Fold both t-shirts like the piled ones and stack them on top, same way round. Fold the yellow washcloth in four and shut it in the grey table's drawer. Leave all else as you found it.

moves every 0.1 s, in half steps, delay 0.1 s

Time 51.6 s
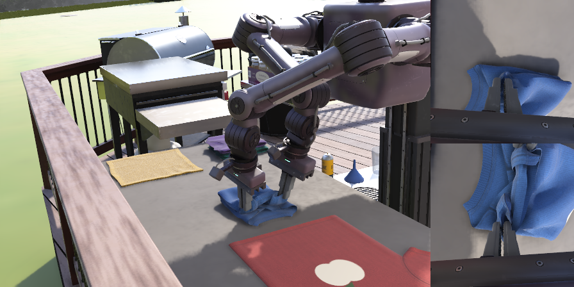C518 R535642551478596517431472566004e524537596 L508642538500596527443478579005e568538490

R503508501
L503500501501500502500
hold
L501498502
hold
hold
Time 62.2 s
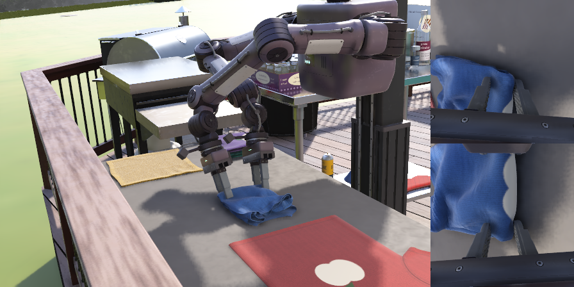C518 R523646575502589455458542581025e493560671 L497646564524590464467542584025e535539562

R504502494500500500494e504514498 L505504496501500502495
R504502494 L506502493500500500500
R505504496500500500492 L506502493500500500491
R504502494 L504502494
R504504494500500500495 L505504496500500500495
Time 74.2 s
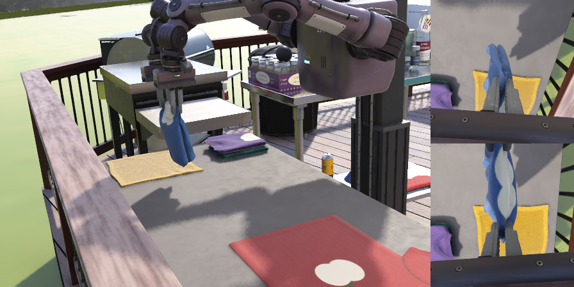C518 R454590621505599488409499458007e500509687 L465589595495599511408500462008e541514563

hold
hold
hold
L504500498
L505500496
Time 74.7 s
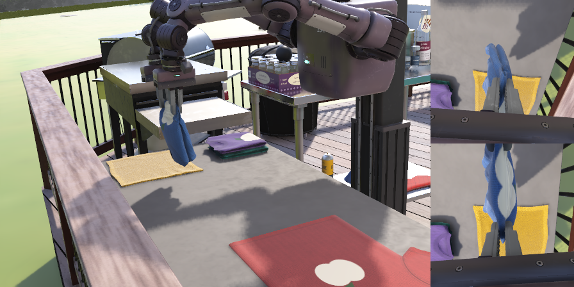C518 R454590621505599488410499457007e500509687 L465589595495599511408500462008e541514563

hold
hold
hold
hold
hold
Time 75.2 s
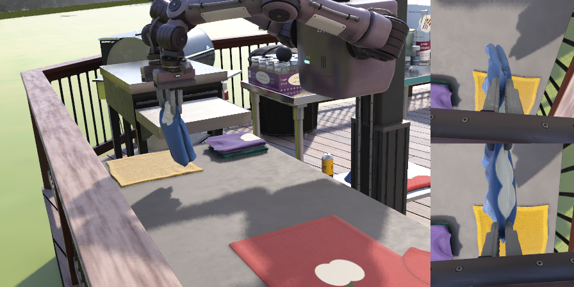C518 R455590621505599488410499457007e500509687 L465589595495599511408500462008e541514562

hold
hold
hold
hold
hold
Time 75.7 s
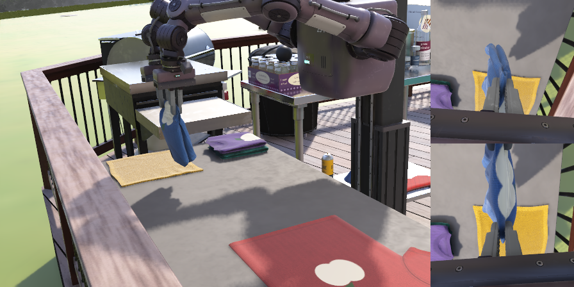C518 R454590621505599488410499457007e500509687 L465589595495599511408500462008e541514562

hold
B499499500
B494495500
R504498500 B486487500
B477479499
B469472499
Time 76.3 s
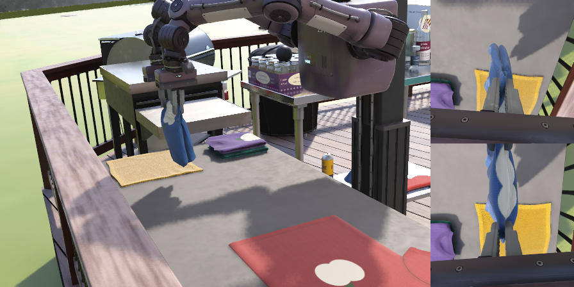C518 R458591627505599488410500457007e503509695 L468590601495599512408500462008e544514569

L509496509 B462466499
B457461500
L504500500500498500500 B455459500
B454458499
B454459499
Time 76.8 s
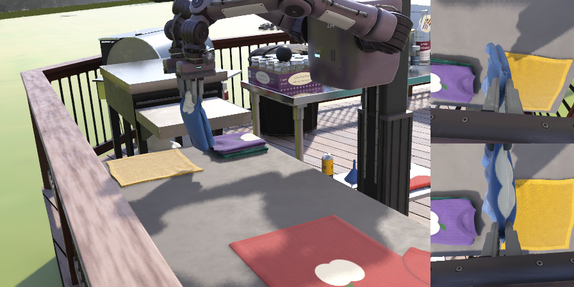C518 R472590658505599488409499458007e517509724 L482589632495599511408500462008e558514598

B456461499
B460464499
B466469500
B473475500
B480482500
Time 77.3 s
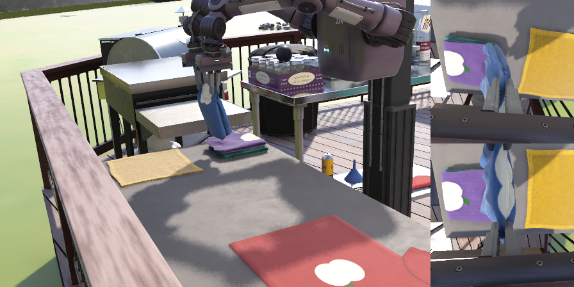C518 R484590684505599487409499458007e529509749 L495589658495599511408500462008e570514623

B489489500
hold
hold
hold
hold
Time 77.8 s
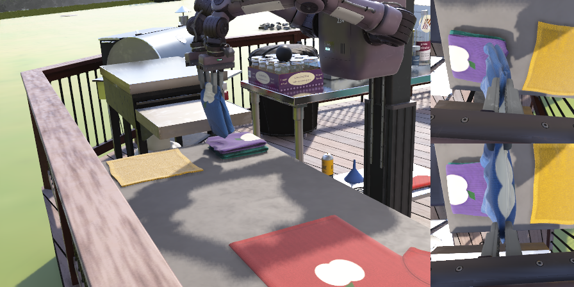C518 R485591686505599488409500458007e531509752 L495590660495599511408500462008e571514627

hold
hold
hold
hold
hold
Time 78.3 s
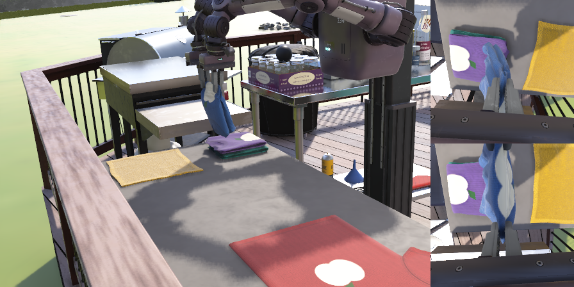C518 R485590687505599488409499458007e531509753 L496589661495599511408500462008e571514627

hold
hold
hold
hold
hold
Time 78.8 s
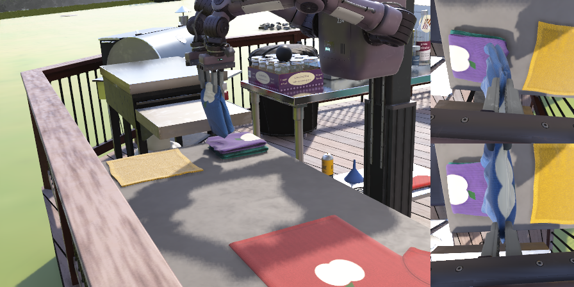C518 R485590687505599488409499458007e531509753 L496589661495599511408500462008e571514627

hold
hold
hold
hold
hold
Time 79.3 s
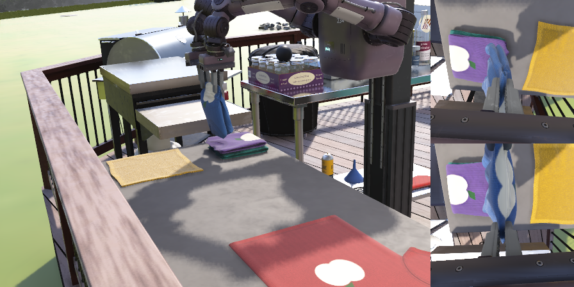C518 R485590687505599488409499458007e531509753 L496589660495599511408500462008e571514627

hold
hold
hold
hold
hold
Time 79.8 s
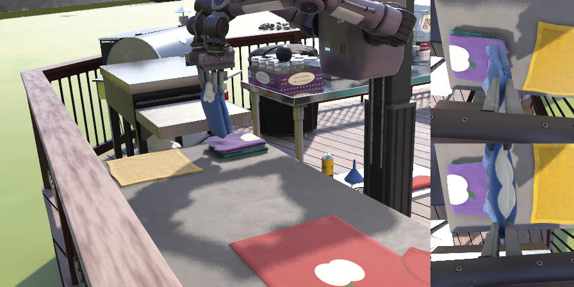C518 R485590687505599488409499458007e531509753 L496589660495599511408500462008e571514627

hold
hold
hold
hold
hold
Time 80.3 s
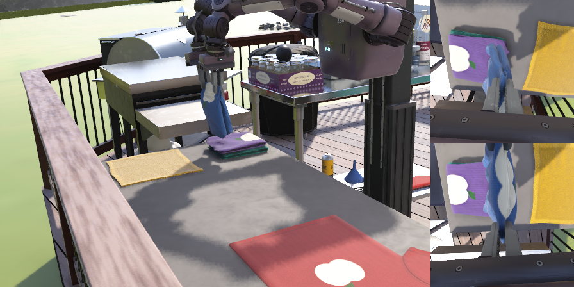C518 R485590687505599488409499458007e531509753 L496589660495599511408500462008e571514627

hold
hold
hold
hold
hold
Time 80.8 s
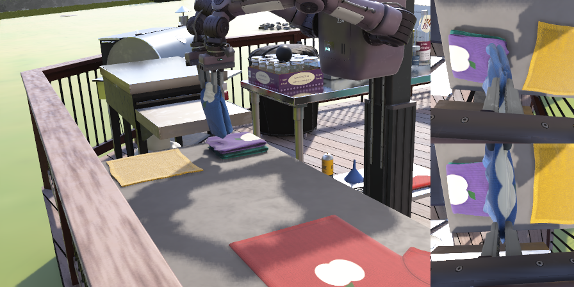C518 R485590687505599488409499458007e531509753 L496589660495599511408500462008e571514627

hold
hold
hold
hold
hold
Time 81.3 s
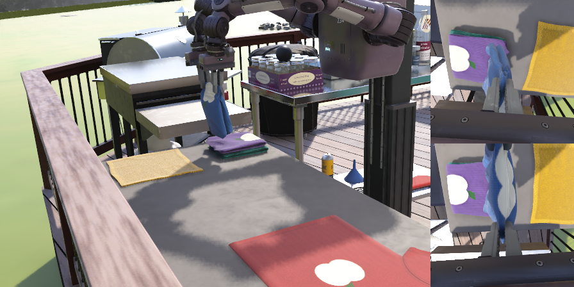C518 R485590687505599488409499458007e531509753 L496589660495599511408500462008e571514627

hold
hold
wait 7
R501498497499500503500 L501498497499500503500
R498498496499500507500 L498498496499500507500
R496498495498500510500 L498498496497498508500
